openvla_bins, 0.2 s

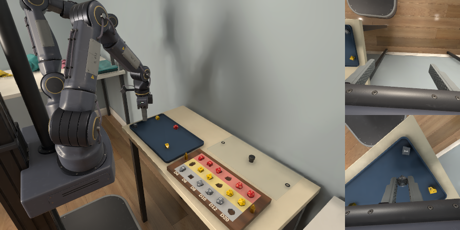R -136 9 1032, 3 87 49, -6 -49 87, 21. L -306 -270 1147, 2 87 49, -53 -41 74, 110. Base. Camera 1363, -2 -87 -49

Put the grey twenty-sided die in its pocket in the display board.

144 133 101 129 145 137 0 128 128 128 128 128 128 255 128 128 128
